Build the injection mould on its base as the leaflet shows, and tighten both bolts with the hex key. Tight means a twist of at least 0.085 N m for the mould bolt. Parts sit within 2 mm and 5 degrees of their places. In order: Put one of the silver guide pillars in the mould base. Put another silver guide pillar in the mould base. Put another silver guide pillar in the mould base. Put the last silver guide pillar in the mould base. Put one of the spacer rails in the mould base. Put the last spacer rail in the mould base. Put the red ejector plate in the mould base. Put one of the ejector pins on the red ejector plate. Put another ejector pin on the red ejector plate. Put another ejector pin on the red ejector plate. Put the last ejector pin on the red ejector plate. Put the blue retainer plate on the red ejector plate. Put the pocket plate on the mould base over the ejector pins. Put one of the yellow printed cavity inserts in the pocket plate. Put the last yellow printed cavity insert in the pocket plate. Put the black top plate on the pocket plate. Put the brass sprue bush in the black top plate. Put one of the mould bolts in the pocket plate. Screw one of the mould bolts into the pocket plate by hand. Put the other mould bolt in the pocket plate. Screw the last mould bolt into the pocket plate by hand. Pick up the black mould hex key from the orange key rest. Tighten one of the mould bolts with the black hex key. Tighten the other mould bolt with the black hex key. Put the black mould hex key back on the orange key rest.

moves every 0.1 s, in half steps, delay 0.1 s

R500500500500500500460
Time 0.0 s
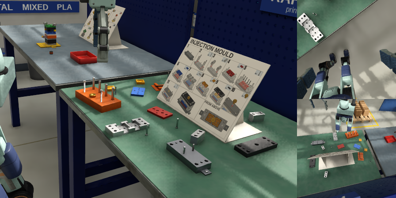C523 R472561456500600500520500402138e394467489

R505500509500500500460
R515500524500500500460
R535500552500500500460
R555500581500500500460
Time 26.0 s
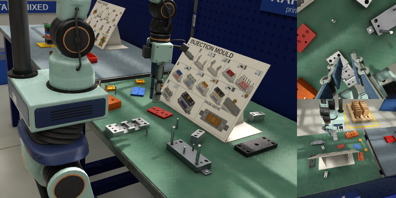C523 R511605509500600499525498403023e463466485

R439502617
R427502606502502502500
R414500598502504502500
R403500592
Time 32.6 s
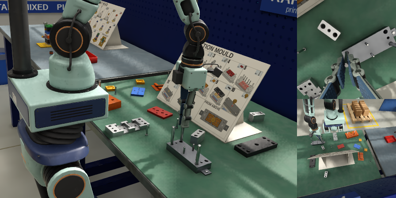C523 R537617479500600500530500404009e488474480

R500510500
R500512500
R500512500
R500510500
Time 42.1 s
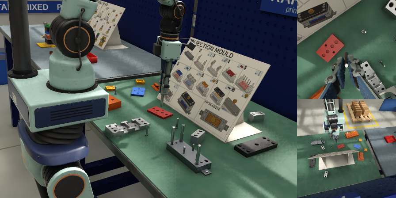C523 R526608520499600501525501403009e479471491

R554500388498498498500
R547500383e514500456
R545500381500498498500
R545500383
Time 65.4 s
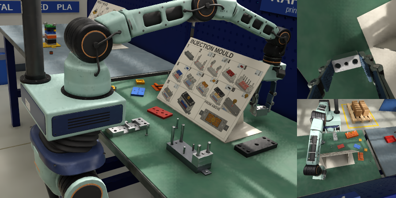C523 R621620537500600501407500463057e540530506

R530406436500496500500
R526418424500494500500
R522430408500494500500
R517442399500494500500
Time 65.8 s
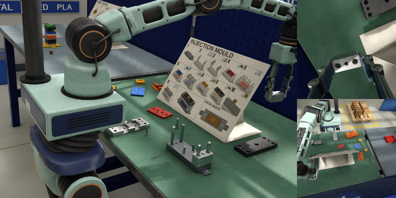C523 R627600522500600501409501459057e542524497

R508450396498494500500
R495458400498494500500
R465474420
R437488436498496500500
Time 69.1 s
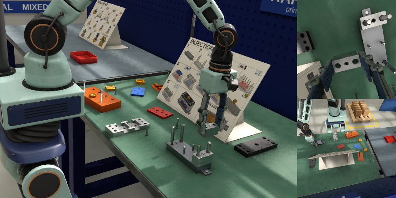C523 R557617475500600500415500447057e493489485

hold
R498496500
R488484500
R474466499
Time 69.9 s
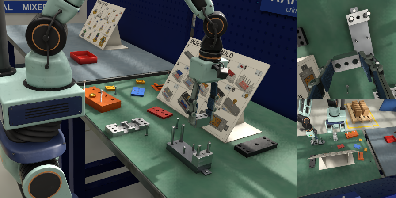C523 R543607476501600500415501447057e477477485

R439514500
R472516502
R492510501
hold
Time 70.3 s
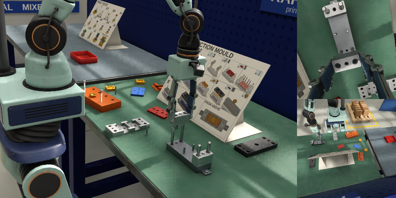C523 R532610476500600500415500447057e473475485

hold
hold
R500502500
R500506500
R500508500
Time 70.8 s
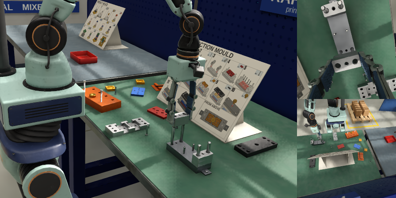C523 R532610476500600500415500447057e474475485

R500510500
R500510500
R500510500
R498510500
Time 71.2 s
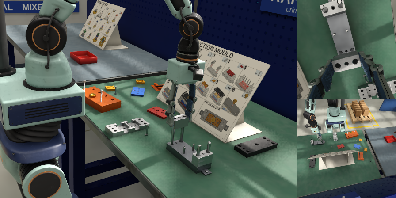C523 R532612476500600500415500447057e476476485

R498512500
R500512500
R500510500
R500510500
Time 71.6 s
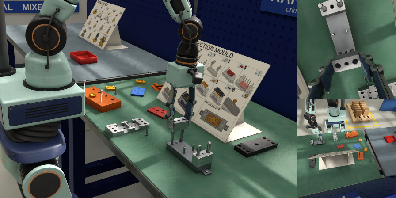C523 R532615476500600500415500447057e477477485

R500510500
R500510500
R500510500
R500510500
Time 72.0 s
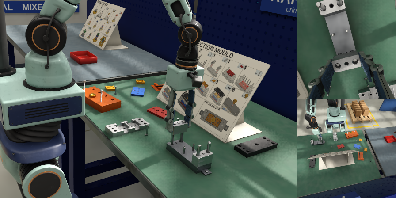C523 R532617476500600500415500447057e479478485

R500512500
R500512500
R500510500
R500510500
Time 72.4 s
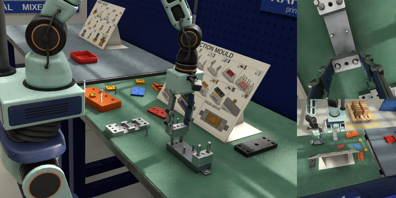C523 R532620476500600500415500447057e481480485

R500510500
R500510500
R500510500
R500510500
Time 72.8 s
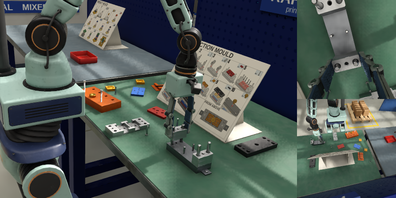C523 R532622476500600500415500447057e483481485

R500510500
R500510500
R498510500
R500510500
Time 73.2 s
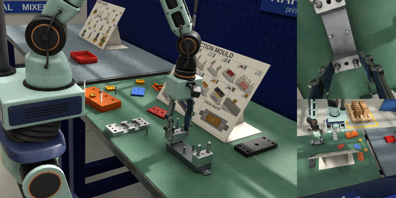C523 R532625476500600500415500447057e485482485

R500512500
R500512500
R500508500
hold
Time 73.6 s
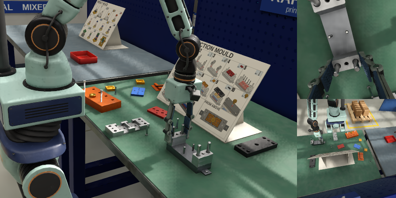C523 R532627476500600500415500447057e486483485

hold
R500500500
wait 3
R500500500500500500510
R500502500
hold
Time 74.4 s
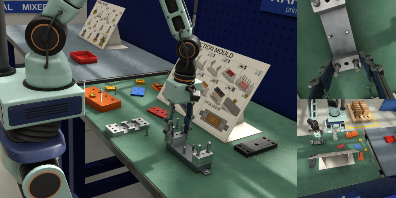C523 R532627476500600500415500447060e486483485

hold
hold
hold
R500492500
R500480500
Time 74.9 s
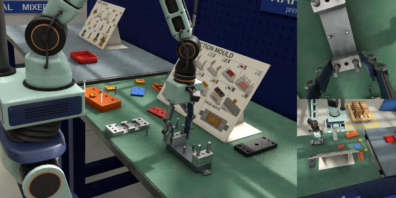C523 R532627476500600500415500447068e486483485

R500460500
R498442502
R491430511
R481432525500498500500
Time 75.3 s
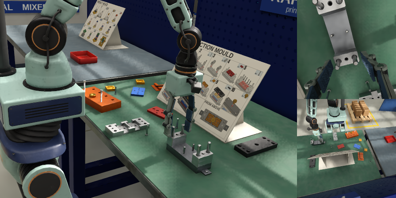C523 R532617476500600500415500447068e477477485

R464450547500494500500
R447472570500492502503
R445488590500490502500
R459498598500490500500
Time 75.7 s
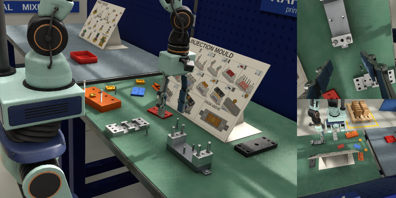C523 R523608489500600500418500443069e464471488

R488502605500490500500
R512502609500488502500
R524510608500488502500
R522524608502490500500
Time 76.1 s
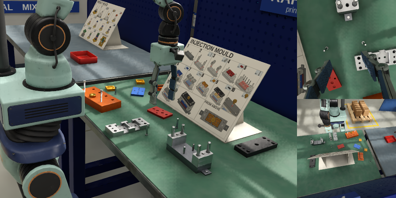C523 R522608512500600499423500436071e466474497

R510544604502490500500
R496558595502490500500
R492566580502490500500
R490562560
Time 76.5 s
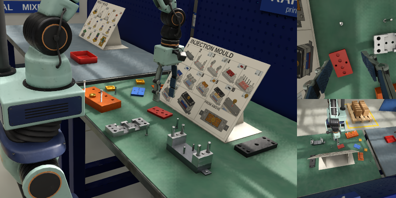C523 R523618534499600499428499431071e474482510

R494546533502496500500
R498526514
R499512504
hold
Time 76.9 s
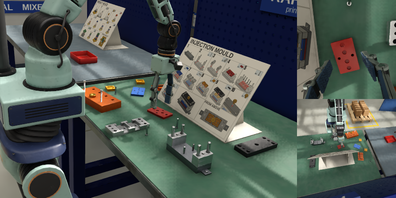C523 R522627540499600500430499429071e477486515

R500500498
hold
hold
hold
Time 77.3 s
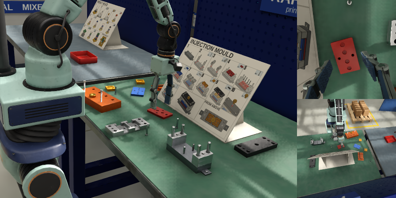C523 R522627540500600500430500429071e477486515

R500506502
R500516502500500498500
R502528502
R502534502
R500528502
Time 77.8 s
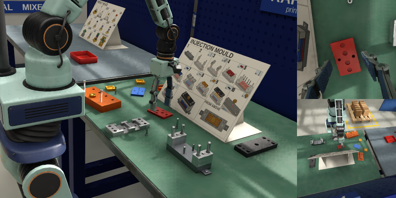C523 R522631541500600500430500429071e480489517

R500520500
hold
hold
R500500500
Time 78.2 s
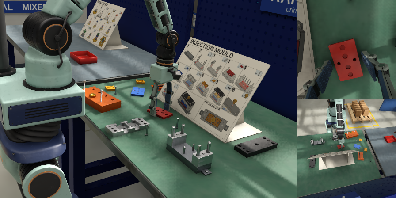C523 R523635541500600500430500429071e481491518

R500500500500500500460
R500500500498500500460
R500500500500500500460
R498500500500500500460
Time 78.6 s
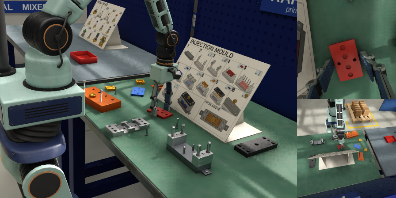C523 R522635541500600500430500429055e481491518

R500500500500500500460
R500500500500500500490
R500500500500500500490
R500500500500500500490
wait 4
R500490500
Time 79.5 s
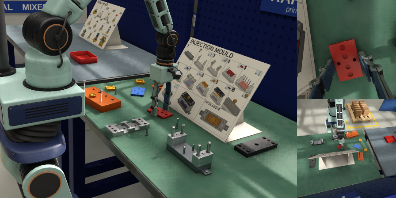C523 R522635541500600500430500429055e481491518

R501474496
R505448477500502500500
R511424458500504500500
R516410437500506500500
